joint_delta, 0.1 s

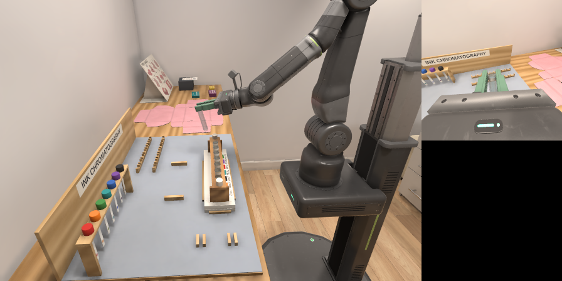R joints -3 7 122 35 -29 -30, 499 -90 230, 94 -23 -24, -23 -97 3, 18. Torso joints 426. Base. Camera 479 782 539, -2 -89 -46, -100 3 -3

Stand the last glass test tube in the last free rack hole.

R416496572526327529482 B500500500
